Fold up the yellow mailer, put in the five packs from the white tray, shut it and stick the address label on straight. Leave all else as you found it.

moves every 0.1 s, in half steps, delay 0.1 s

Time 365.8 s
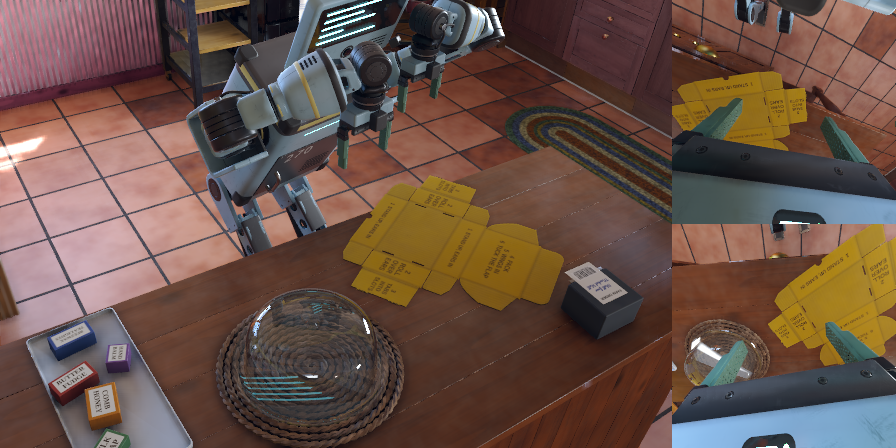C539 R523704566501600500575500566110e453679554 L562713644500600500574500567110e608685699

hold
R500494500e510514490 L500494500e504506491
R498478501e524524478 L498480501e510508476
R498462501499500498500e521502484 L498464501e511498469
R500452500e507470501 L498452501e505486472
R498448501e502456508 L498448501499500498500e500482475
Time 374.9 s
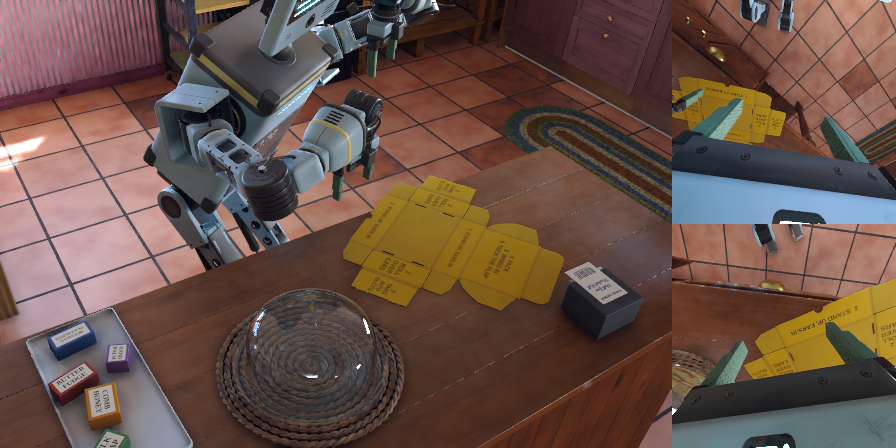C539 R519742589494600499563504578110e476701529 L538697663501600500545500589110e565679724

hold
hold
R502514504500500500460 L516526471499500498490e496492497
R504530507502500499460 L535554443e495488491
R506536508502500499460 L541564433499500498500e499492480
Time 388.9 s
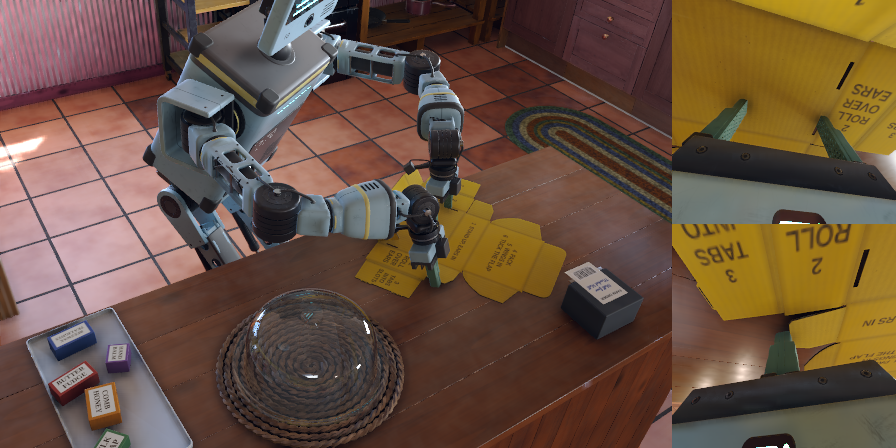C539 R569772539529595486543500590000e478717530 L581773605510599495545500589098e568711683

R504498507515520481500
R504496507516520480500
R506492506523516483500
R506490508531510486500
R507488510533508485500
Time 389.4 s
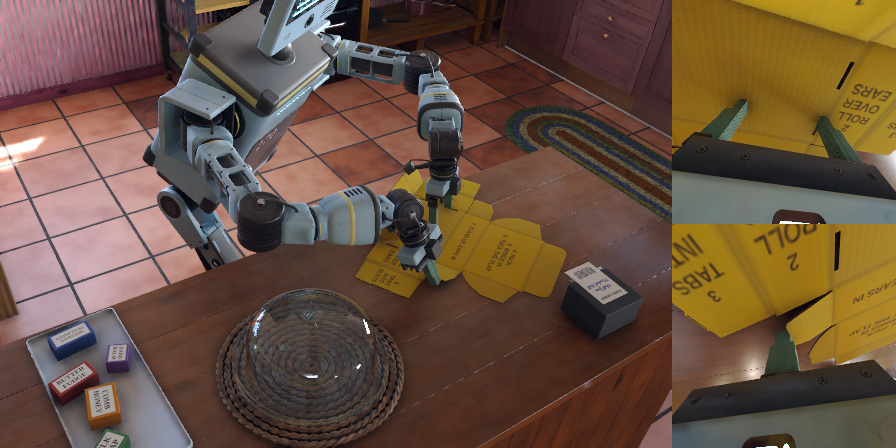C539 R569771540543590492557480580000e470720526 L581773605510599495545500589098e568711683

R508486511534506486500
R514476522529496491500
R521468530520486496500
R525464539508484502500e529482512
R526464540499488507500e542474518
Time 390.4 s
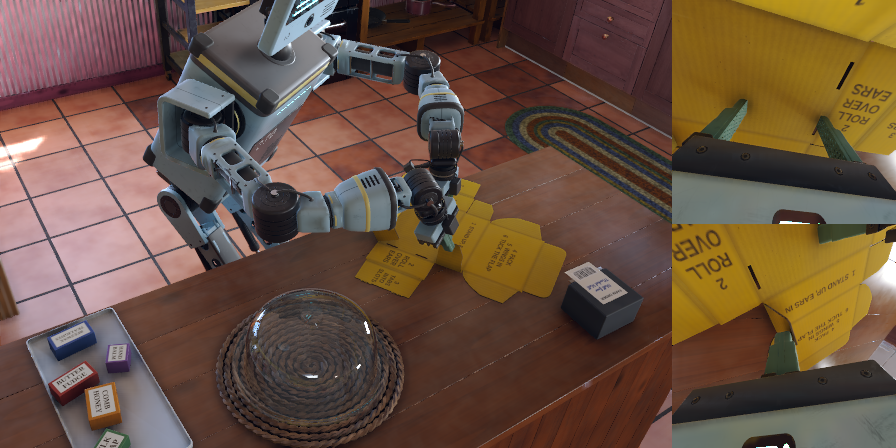C539 R578759558541589517549462579000e480717532 L581773605510599495545500589098e568711683

R524540541493488513500
R521548530493490513500
R515550519494490510500
R510542510496492509500
R505524502497494506500
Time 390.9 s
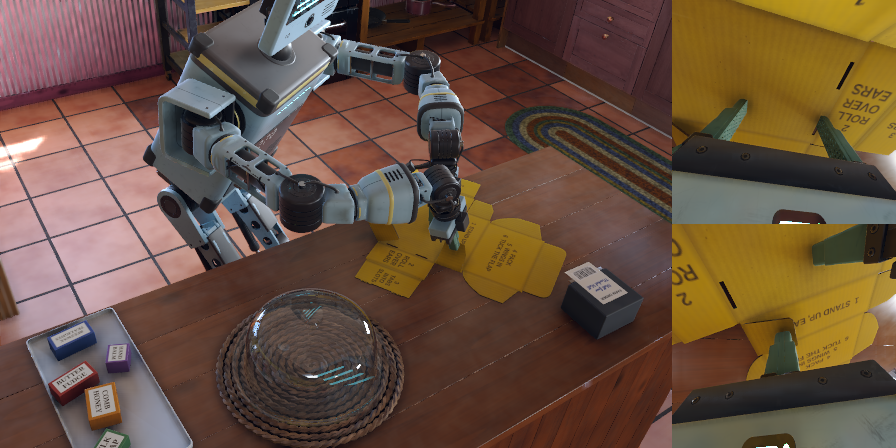C539 R583769568530594515543473586000e492719542 L581773605510599495545500589098e568711683

R502488495495496507500
R499456489491500509540
R499438489491502509540
R497440486492502511540e508454511
R497446474494500510534
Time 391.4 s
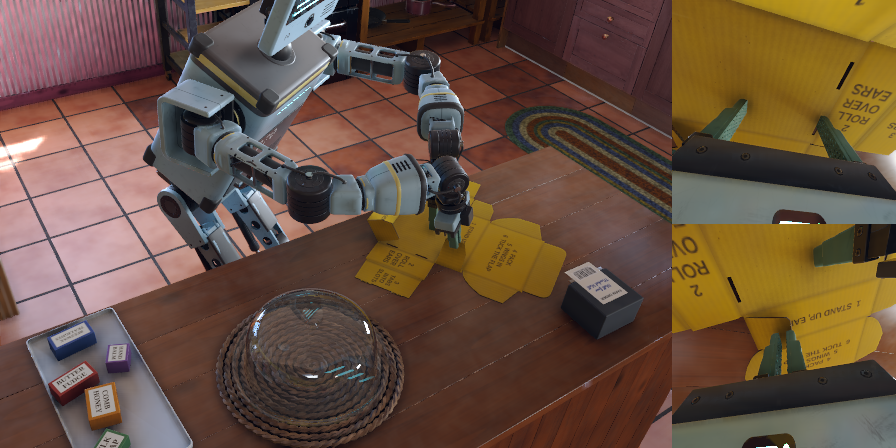C539 R583763567522597509543482588016e496715546 L581773605510599495545500589098e568711683

R499454460492500511500
R499474448492502511500 L500532500501500502500
R501498447491502509500
R500526462493502508500
R502546483493502508462
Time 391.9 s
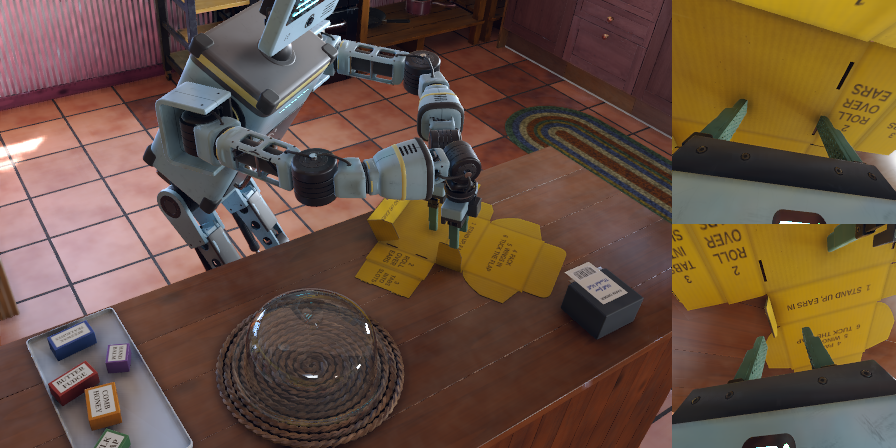C539 R581753556513599502545492589050e498707550 L581773605510599495545500589098e568711683

R504554495493500508500
R504548498495500507500
R503528496
R504512498
hold
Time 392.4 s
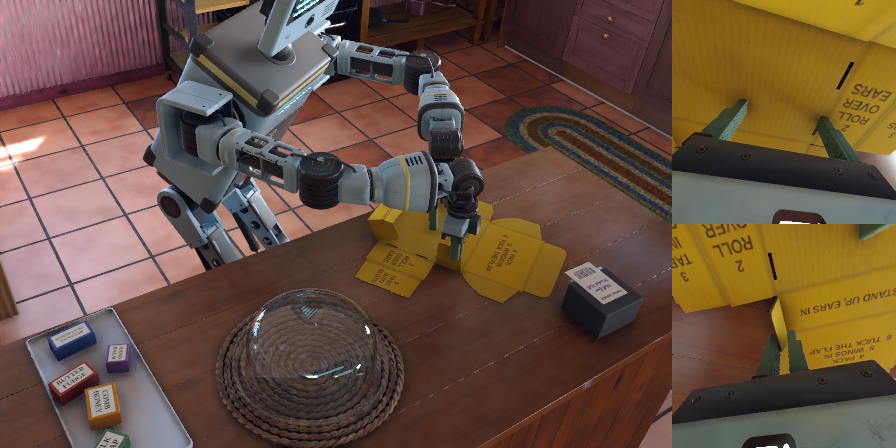C539 R581763554506600497546499589012e501712553 L581773605510599495545500589098e568711683

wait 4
R503504496
hold
hold
hold
R504504498500500500497
hold
R504502498501500502497
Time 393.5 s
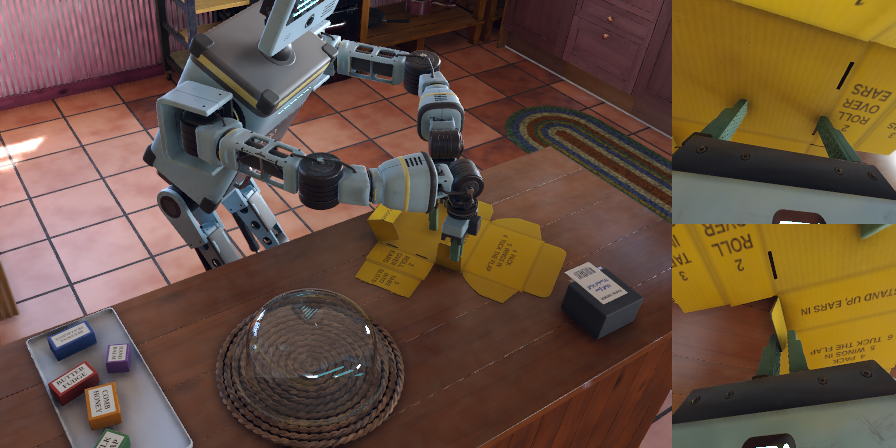C539 R581763554507600497546499589008e501712553 L581773605510599495545500589098e568711683

hold
hold
hold
R496496500498500501500
R480484506
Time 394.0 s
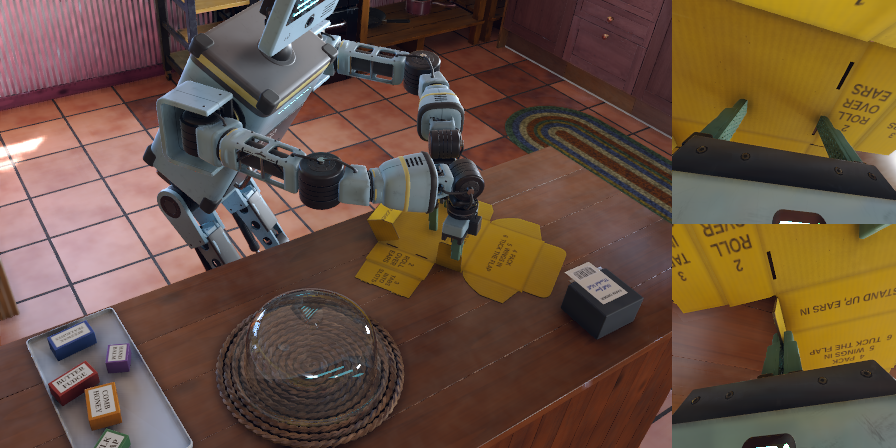C539 R582763554507600498546499589003e501712553 L581773605510599495545500589098e568711683

R466476514e471480463
R458476518501500502500
R456484524501498502500
R455492526501498502500
R453502527
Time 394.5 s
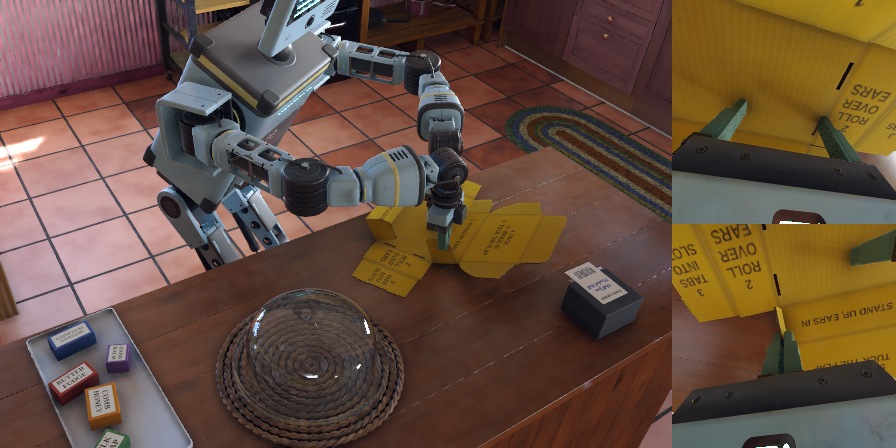C539 R573759558510599496547499588003e494709543 L580773605509599495547500588099e568711683

R453512527500496504500
R455524526499496503500
R457534525501498502500
R462544523502498504500e483514484
R469554519502500504500e484516488
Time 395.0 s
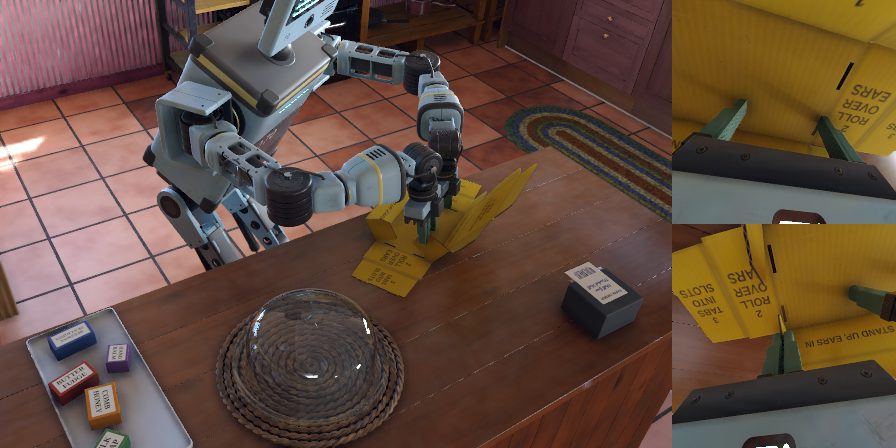C539 R562761564515599493546499589003e484710535 L580773605510599495547500588099e568711683

R478554514502500504500
R488544507
hold
hold
hold
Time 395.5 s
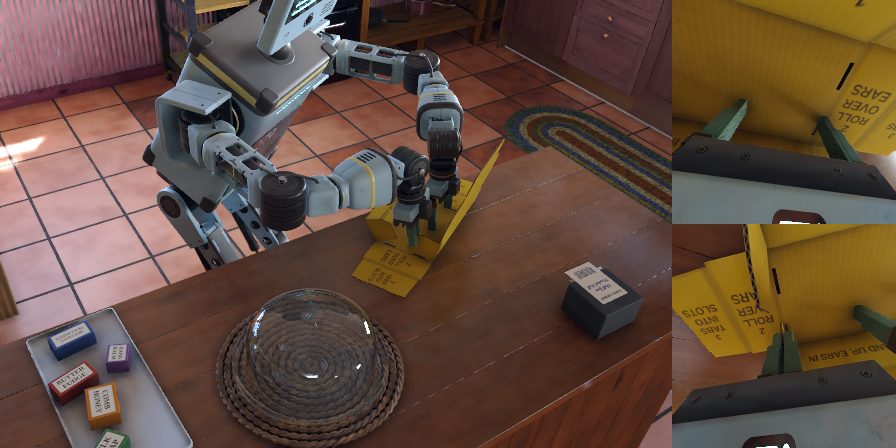C539 R558765566516598492546500589003e482712533 L580773605510599495547500588099e568711683

R498540501
R493552504
R495548503503500505500
hold
hold
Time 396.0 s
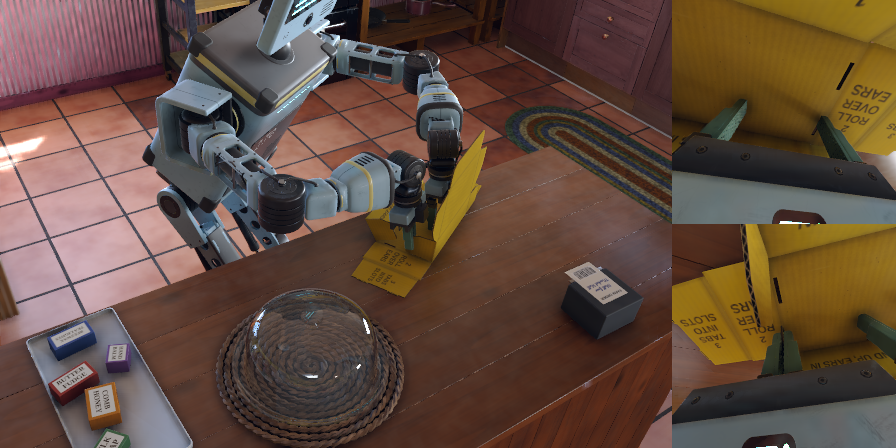C539 R556769567516598491546501589003e482713533 L580773605510599495547500588099e568711683

hold
hold
R505526497503500501500
R505526497502500499500 L503526501501496502460
R505526497502500499500 L497496499496498500460
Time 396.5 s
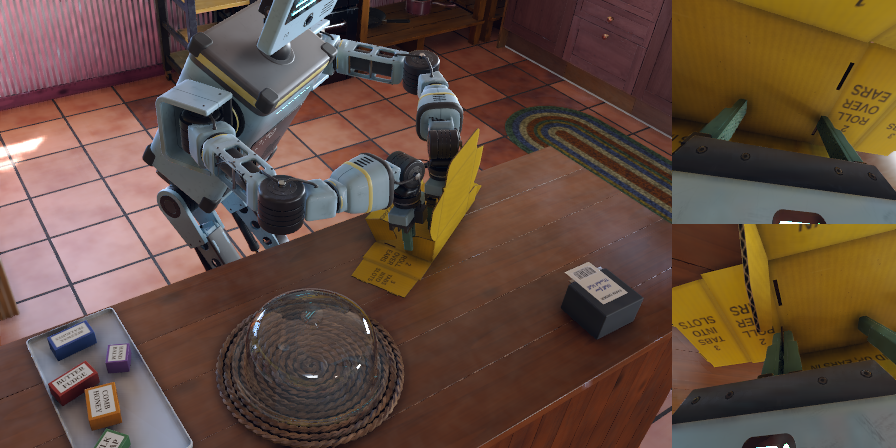C539 R556770567516598491546500589003e482714533 L580773605510599495547500588099e568711683

R505526497502500499500 L490462499489500497460
L481430508483502493460
L475426525480504493460e515458567
L472440545480506493460
L469454557480506493467
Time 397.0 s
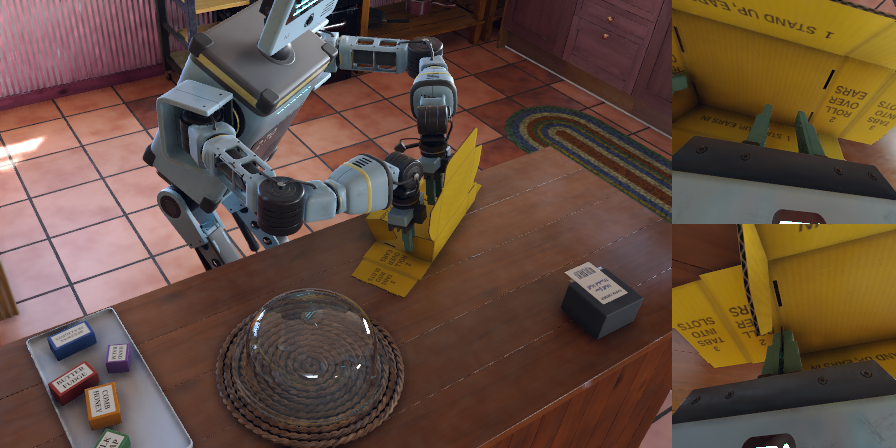C539 R556770567517598491547500588003e481714532 L575759609515597481549509587026e571705693

L467472565480506493500
L466486573480506493500
L464494576481506494500
L464500576485504497500
L466512575492504498500e486506587
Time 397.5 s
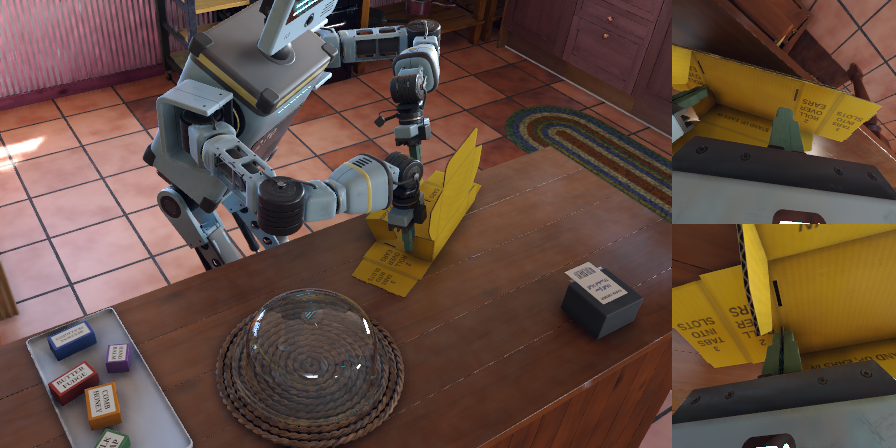C539 R556770567517598491547500588003e481714532 L565753629521590462555521581000e572704721

L468524572
L472540563501500502500
L480558547
L497572515
L514572488
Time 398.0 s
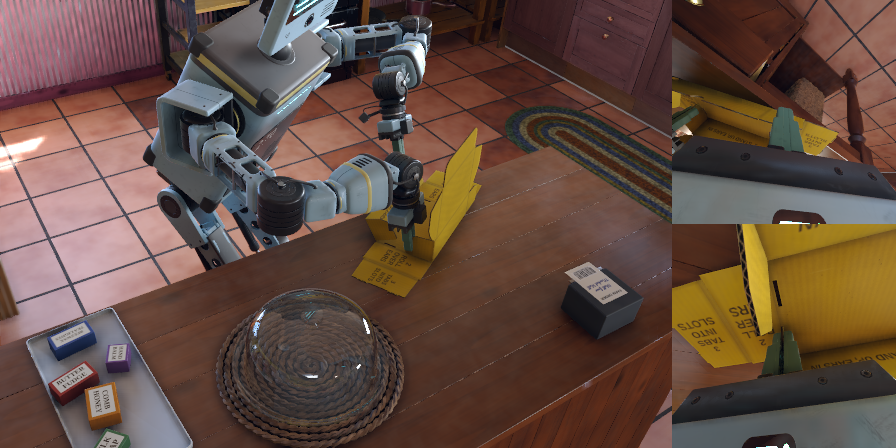C539 R556770567517598491547500588003e481714532 L557763646522589460556522580000e568709740

L535540486e503516496
L554500494e498488513
L561478490
L557474479501500502500
L548474463502500504500
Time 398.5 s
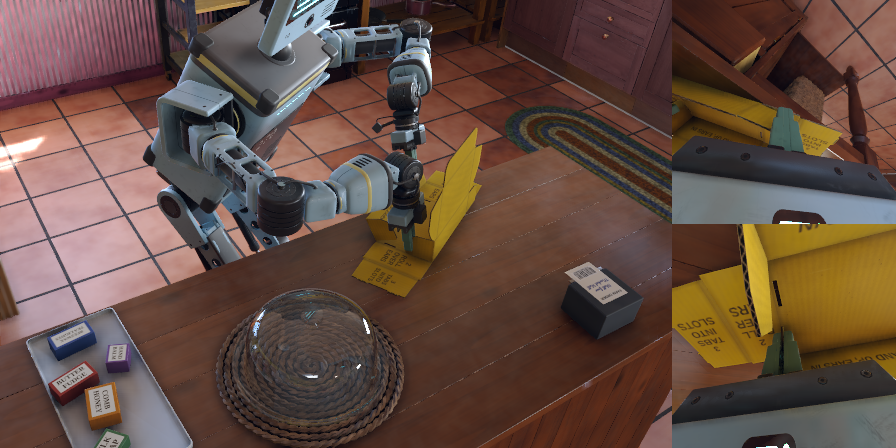C539 R556770567517598491547500588003e481714532 L568767643521589460556522580000e568711740

L537476451502500504500
L521482441502500504500
L505490438
L493500436501500502500e511494433
L481512440502500504500e509498436
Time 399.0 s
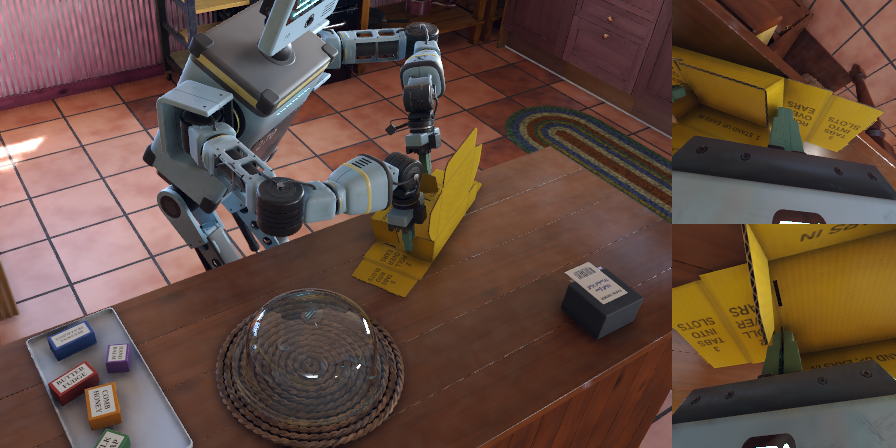C539 R556770567518598491547500588003e481714532 L572762627518591462555523580000e572708723

L468520449e505504443
L460526460e503508455
L462528475
L471526488
L478520496
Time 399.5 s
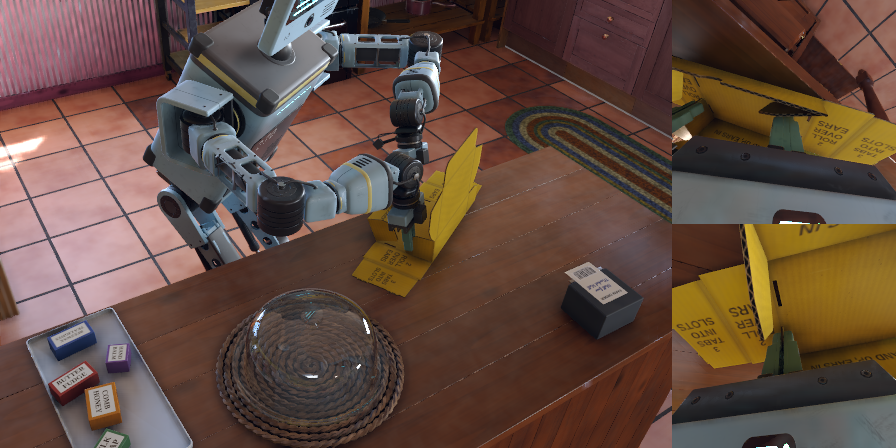C539 R556770567518598491547500588003e481714532 L563767618517591462555523581000e573710713

L490512499
L529498498499500503500
L567486498497500506500
L583482494491502516500
L584486491487504527500
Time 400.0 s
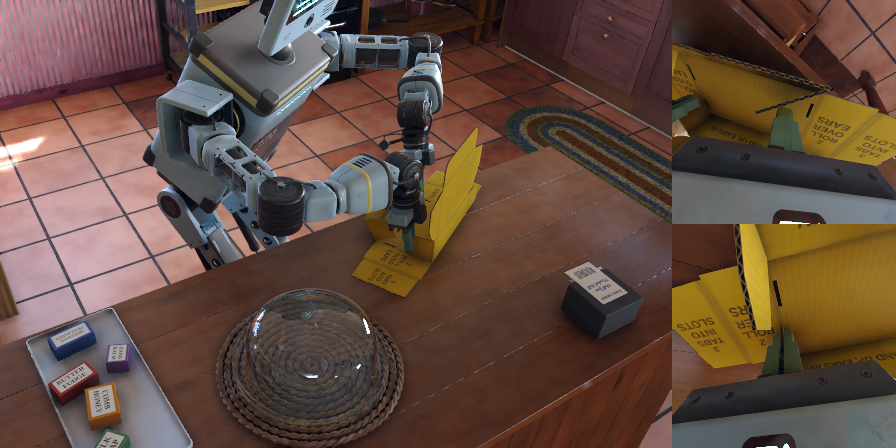C539 R556770567518598491547500588003e481714532 L570766618514591460554526580000e573711714

L584492491485506531500
L580498496485506531500
L569502519485504531500e497528520
L562502544483504532500e496524534
L556502558483504532500e493530538
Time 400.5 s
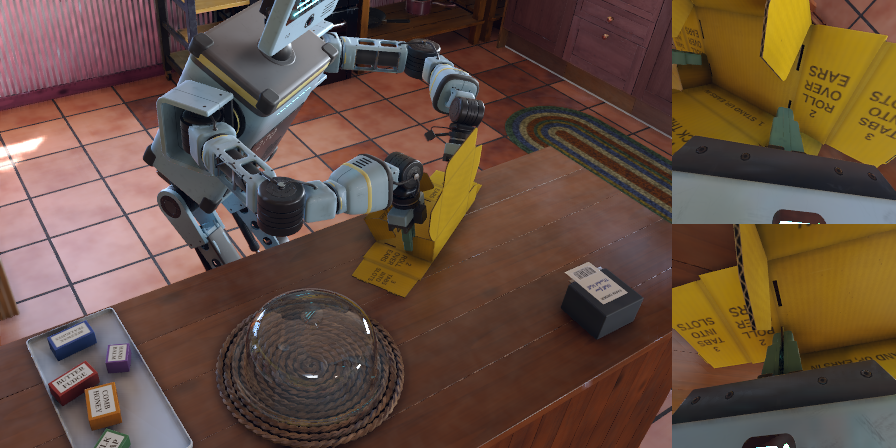C539 R556770567518598491547500588003e481714532 L590764620486584448546552572000e573718720

L553504560484506529500e493532529
L557504551487504523500
L565504536492502515500
L569502502498502508500
L569504472
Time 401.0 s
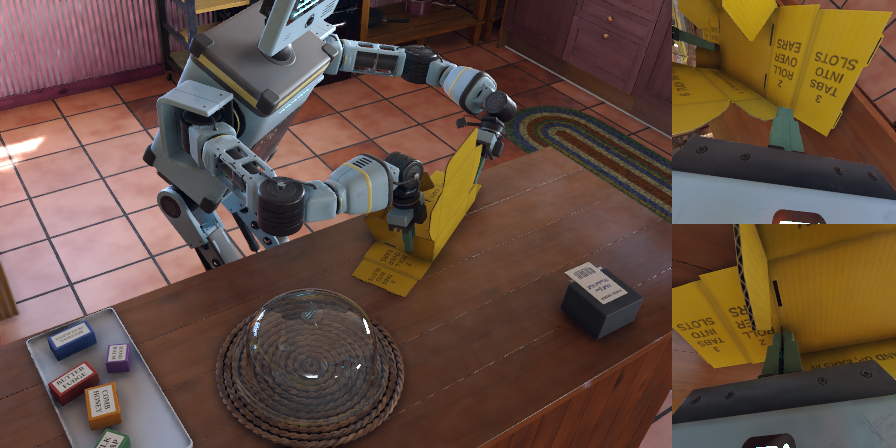C539 R556770567517598491547500588003e481714532 L607764633466571439535570562000e572725720

L549504444
L522506427
L494506426
L476506438
L470504478e502498521
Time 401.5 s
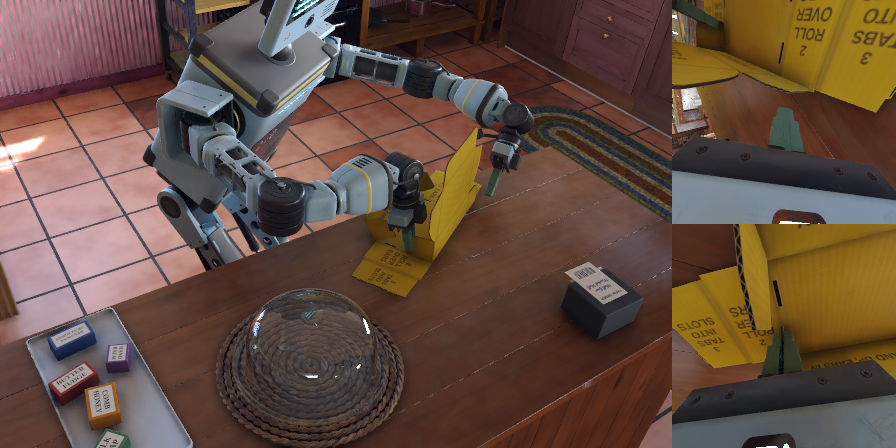C539 R556770567518598491547500588003e481714532 L612764619466572439535570562000e572724701

L467504522
L461502541496500493500
L452504533491500484500
L449502514493500479500
L445502500500500475500
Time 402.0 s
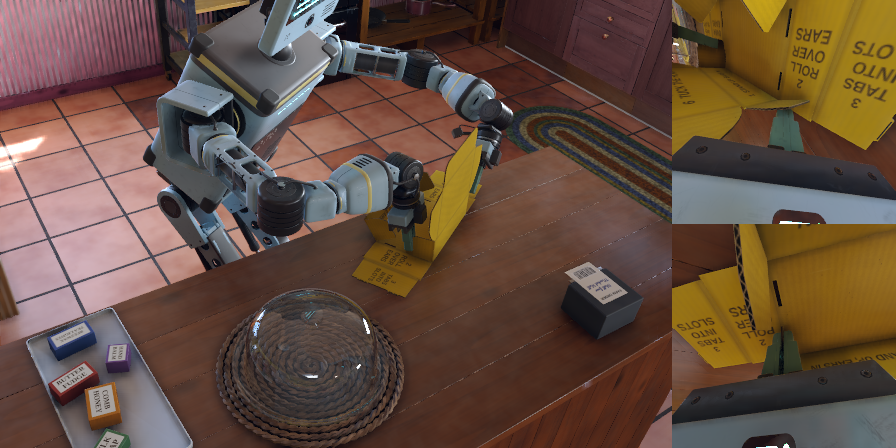C539 R556770567518598491547500588003e481714532 L600765623473572436541568560000e572725718

L449502485505498472500
L454500473509496470500
L463502465512494468500e507462483
L472502461512494468500e508460468
L478502451512494471500
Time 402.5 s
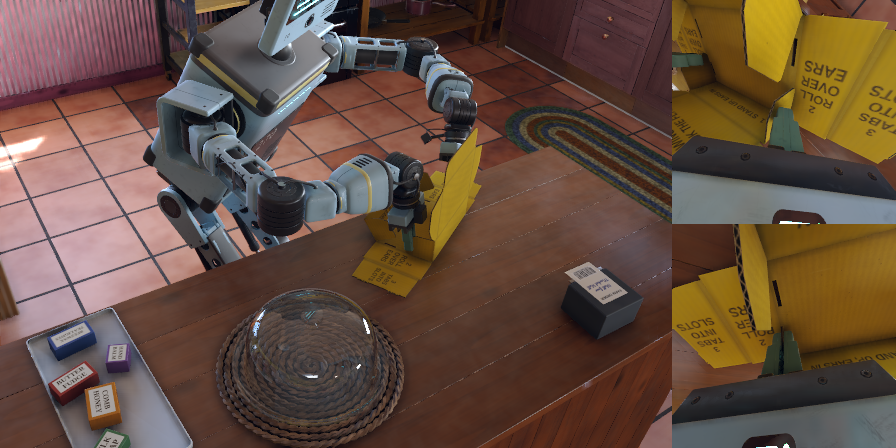C539 R556770567517598490547500588003e481714532 L589765620499582443555548568000e572719725

R504526498 L480504438512494471500
L495504437515492476500
L515502447518490483500
L521502459513492491500
L519502472
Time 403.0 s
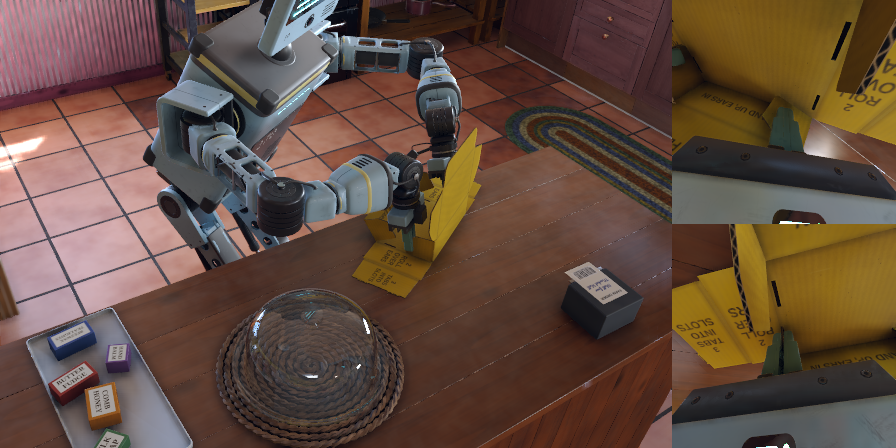C539 R556770567518598491547500588003e481714532 L588765604522587456558525578000e573712705

L499494498501496490500
L473482526501492481540e501472518
L464468538502490474540
L465456537501490472540
L472454537502490474540
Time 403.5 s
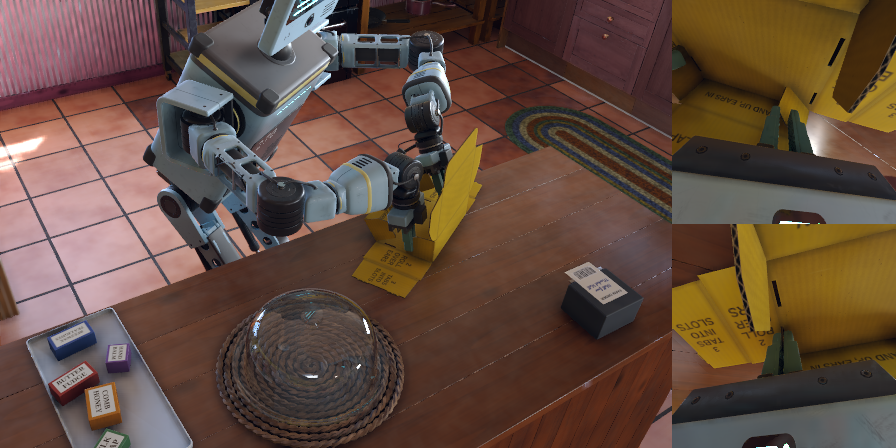C539 R556770567518598491547500588003e481714532 L582759609538583458556516582020e573707706

L479456541502488474528
L485470551503488471500
L489488560504490473500e498482522
L497498545502494483500e498490517
L502502517501496493500e500496509
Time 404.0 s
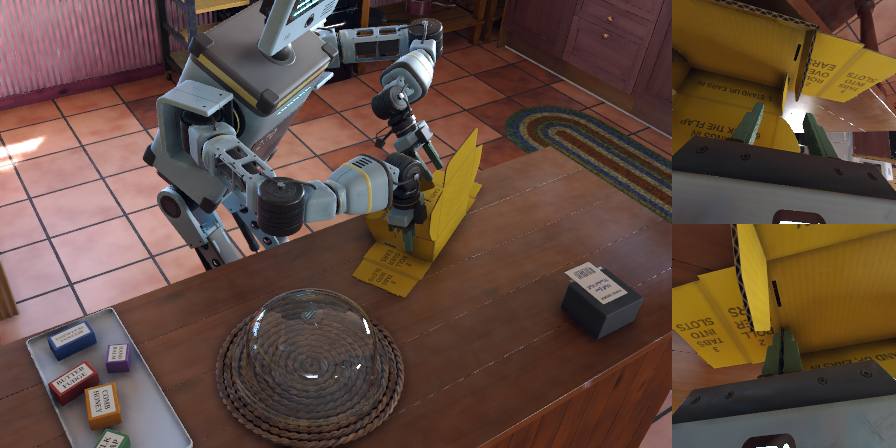C539 R556770567518598491547500588003e481714532 L576750623561570464550501587056e572700711

L503502501
hold
hold
hold
L505504497
L507506496
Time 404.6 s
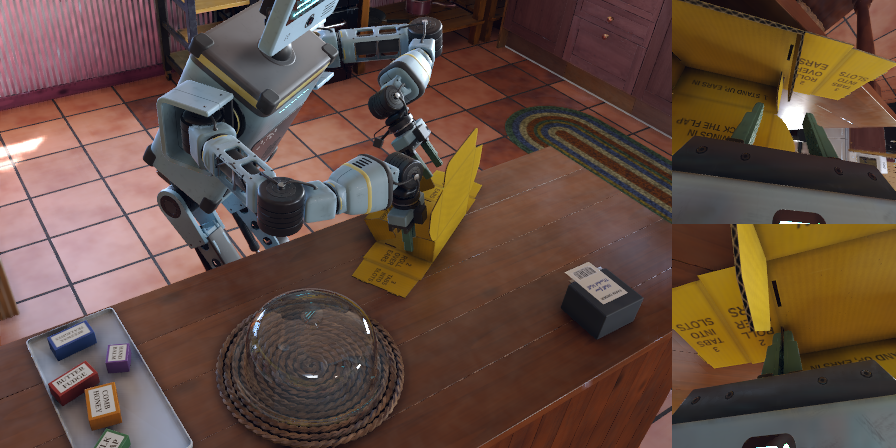C539 R557770567518598491547500588003e481714532 L576750624563569465548500587056e572699712

L507506496
hold
hold
L504524495
L503548494
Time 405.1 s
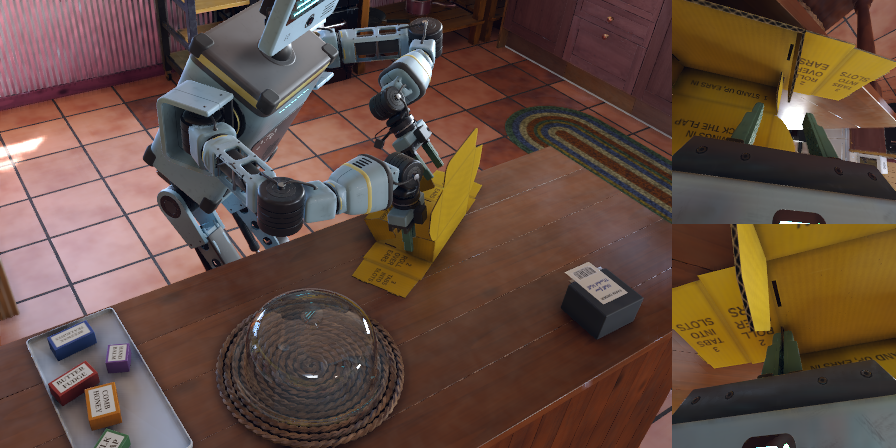C539 R557770567518598491547500588003e481714532 L577751624563569465548500587056e572700712

L505558493
L507556492e503528494
L510556493e502526492
L513552491501500502500e501522490
L521538489506500511500
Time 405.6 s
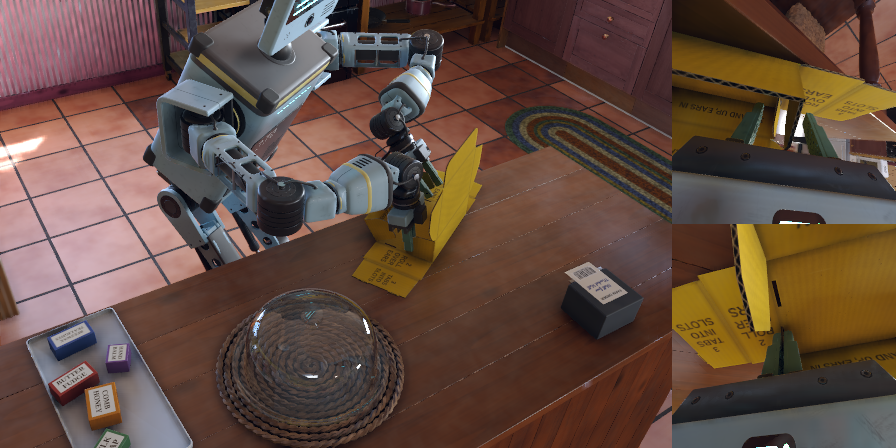C539 R557770567518598491547500588003e481714532 L579767622563570465548500588056e573709709

L530516484509500516490
L532512483507500512500
L533510482503502505462
L532510483
L530512484501500502500
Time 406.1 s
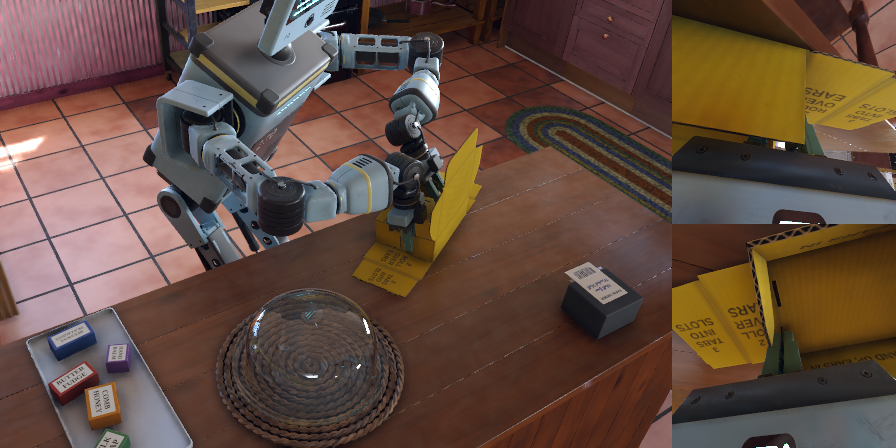C539 R557770567518598491547500588003e481714532 L585770619556576468549500587025e573709708

R503520496503498505500 L521510489
R503514496504498507500
R505508497506500508500
R507504496506500508500 L504504498499500498488
hold
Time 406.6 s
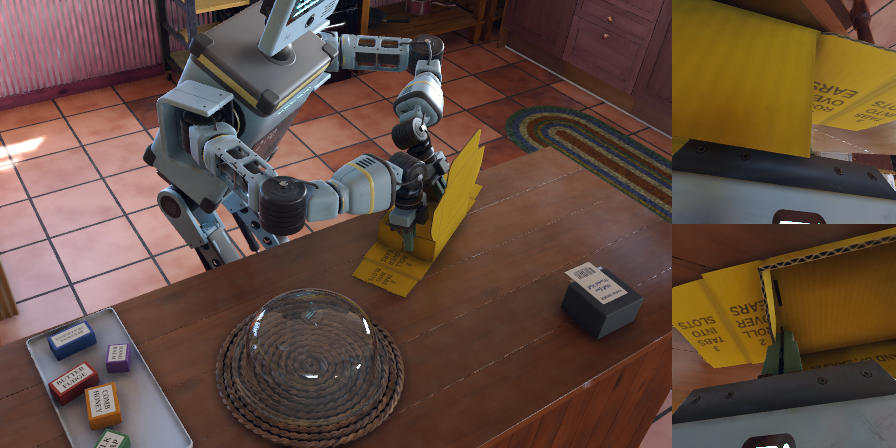C539 R557769567514599492547500588003e482714533 L588770617556577469549500587012e573710706

hold
R504508500503500501500
hold
hold
R504508498504500503500 L501504502500502500510
hold
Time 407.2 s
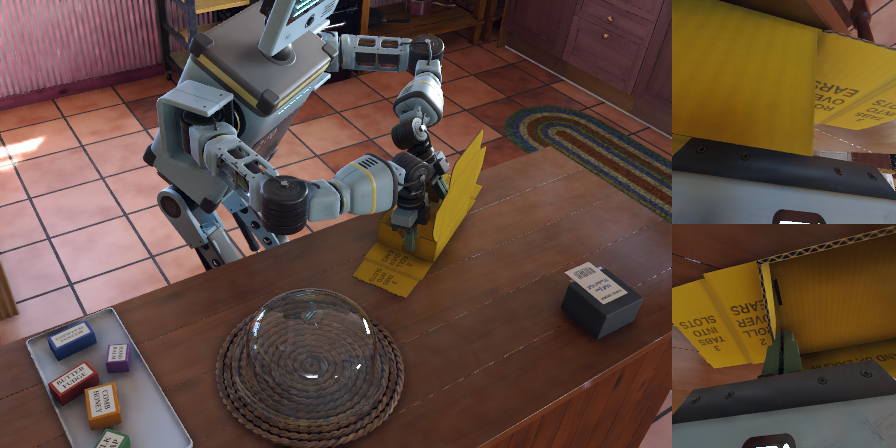C539 R557769567512599494546500589003e483714533 L588770617556577469549500587012e573710706

R505508497504500503500
R505510497504500503500
R505510497 L501502497500500500488
R505510497501500502500
hold
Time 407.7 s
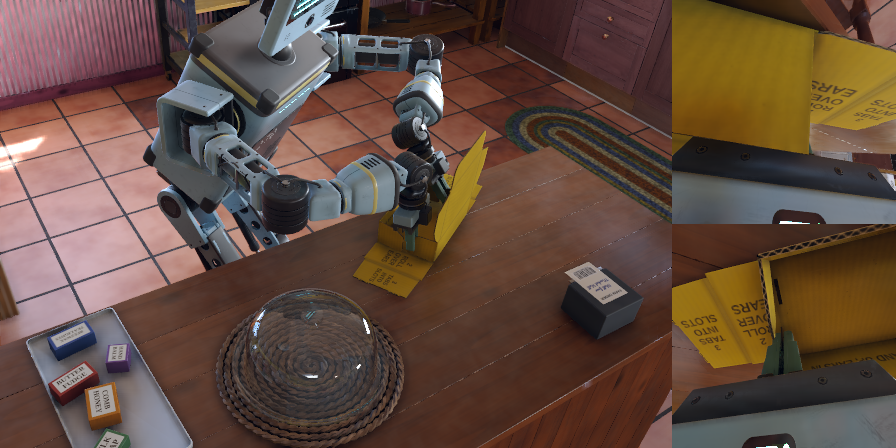C539 R557769567510599495546500589003e483714534 L588770617556577469549500587004e573710706

hold
hold
hold
R504508498503500501515 L502508499
R502496499 L502514499
R493458504e493474495
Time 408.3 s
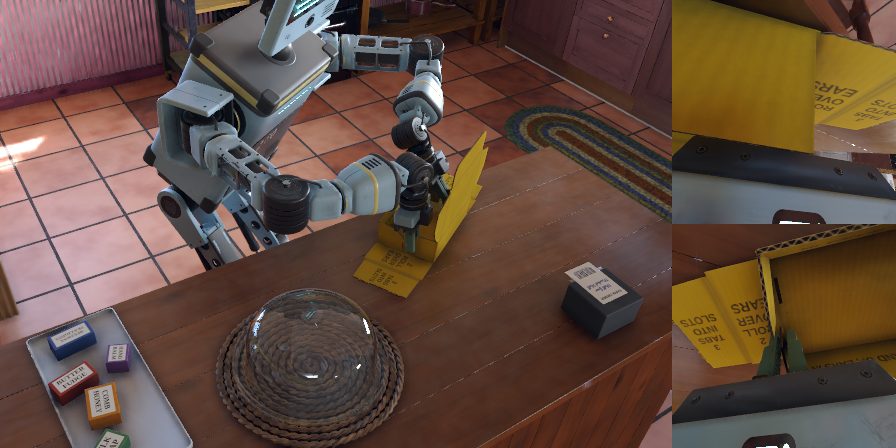C539 R557769566510599495546500589017e483714534 L588770617556577469548500587002e573710706

R481420508501500497500e485456490
R471408509502500492500e472458481
R457420509506498486482e452470469
R435452506509496479500e420492452
R413486503513494473500e390512443 L503514501
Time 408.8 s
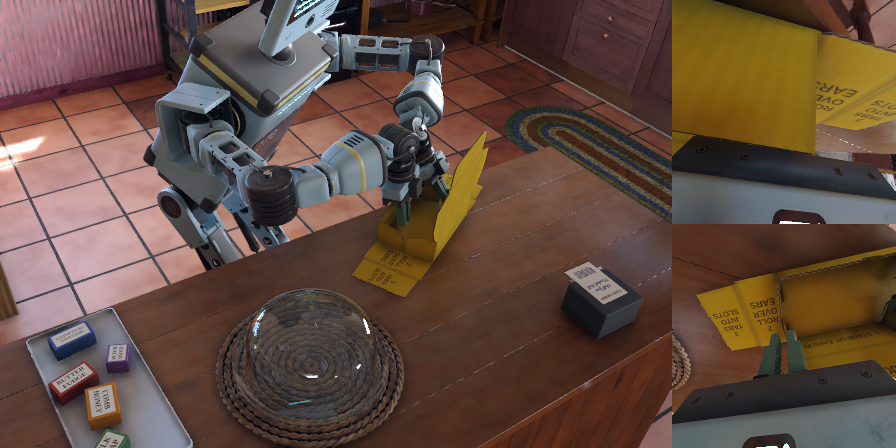C539 R549749569518598498545493589002e477705530 L588770617556577469549500587002e573710706

R404504504513494470500 L503514501495500503500
R409518504513494470500 L504512503489500506500
R435548501513494470500 L504512503486500508500
R463574499513496473500 L504510503486500508500e501510527
R488582499508496482500 L504510503486500508500e501508527
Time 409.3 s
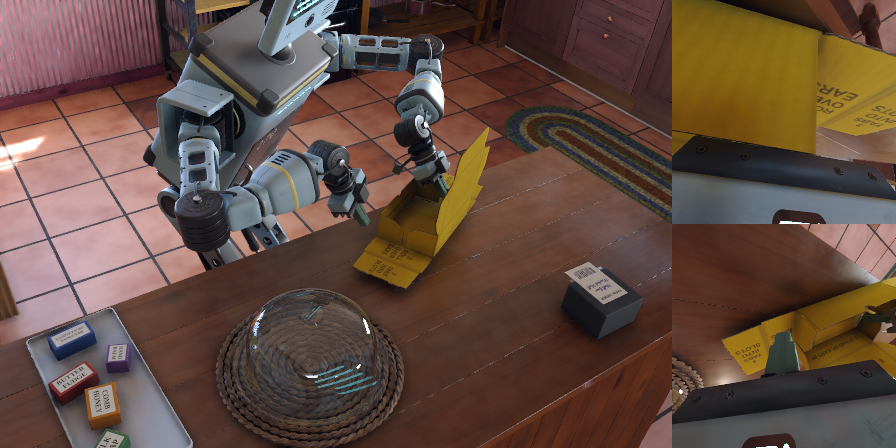C539 R527756569545589511535471589000e444713517 L588770617553577463549509587002e573711710

R506576499505498488500 L504508503488500507500
R522552495497498481500 L504508503491500505500
R533528489489498472500
R537512485486498466500e492514502
R536502483489496467500 L503508501501500497500
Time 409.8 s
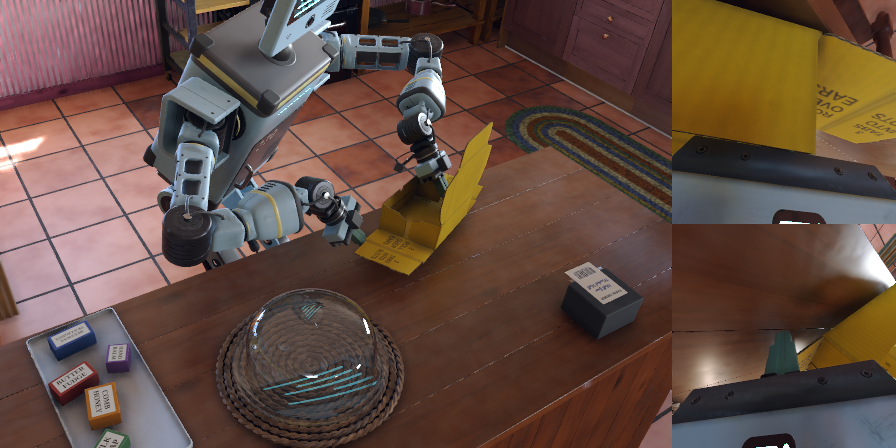C539 R531770568562577511526467591000e435722517 L589770617549576457548518586002e573712715

R524484489499490473500 L502510499506500494500
R511470499511482478500 L499512498511502492500
R508464507520478482500 L498514496516504491500
R512466509526478489510 L498514496519504490500
R520472507526480493506 L498516496520504487500
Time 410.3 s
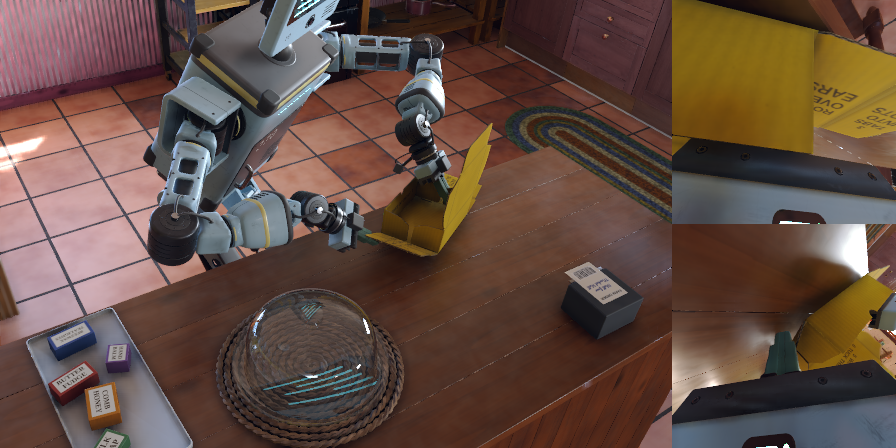C539 R536765567575561526505456590000e428722517 L589770617553576463548510587003e573712711

R527480508526482497521 L499518498523502488500
R530484500525484500500 L500518500519500490500
R528484485523486501500e514516501
R524486478521488500529
R529484473519488501500
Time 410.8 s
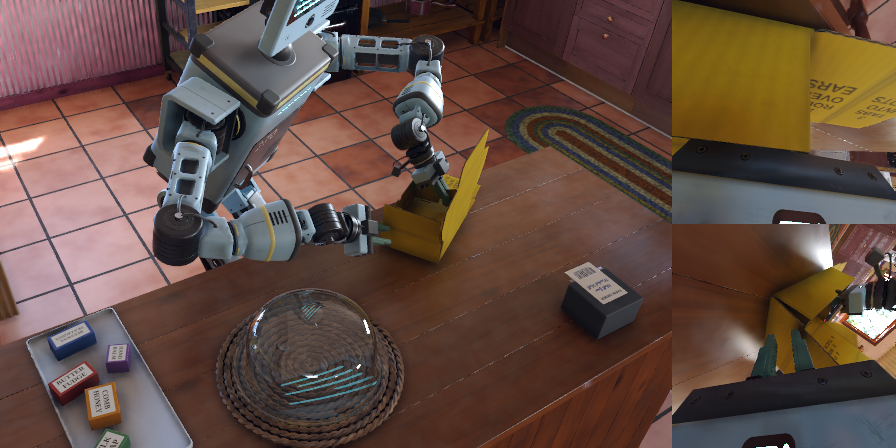C539 R542760566569552550492437577028e430722517 L588770617557577471547498588003e573710705

R536480469514492501523
R542482482505500504500
R544486497492506506500
R539492513481512508500
R528498523475516509500
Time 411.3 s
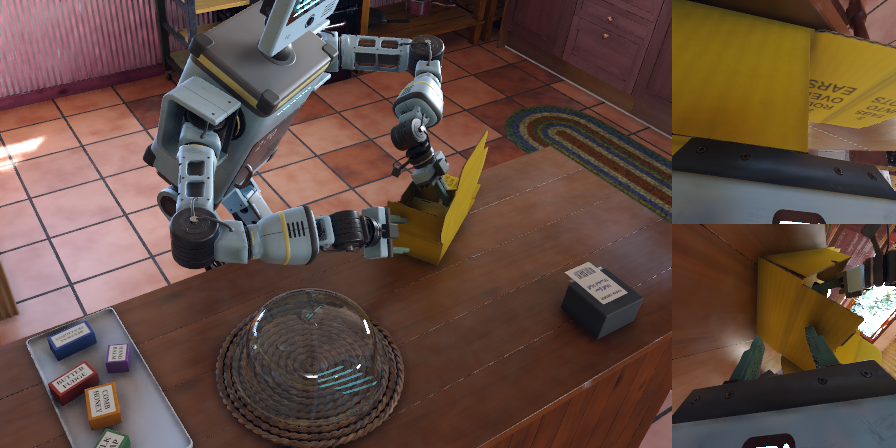C539 R553755562567554550495436576058e441722517 L588770617557577471547498588003e573710705

R521504523473518510500
R518508520473520510500
R516512521473522512500e548468508
R515512519474522514496e554472512
R515512515474520514500
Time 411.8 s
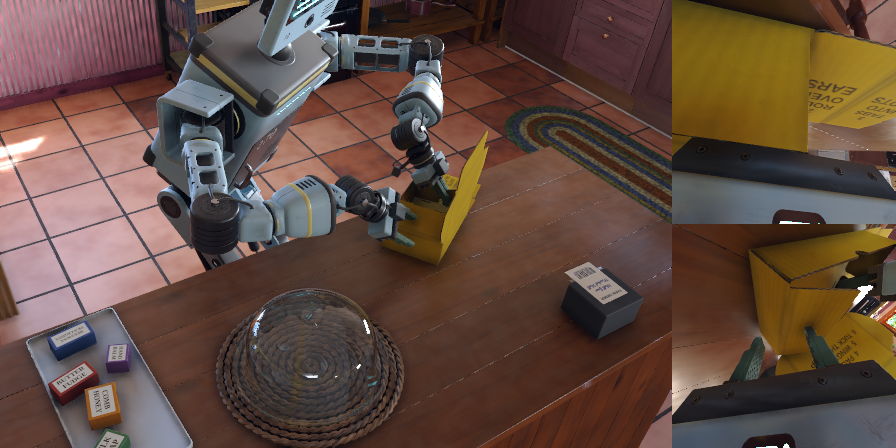C539 R556756567568569524513456589057e449715518 L588770617557577471547498588003e573710705

R512518509474520514500
R510518506475522513500
R508518502476522515500
R506520499475520516500
R505524497475520516496
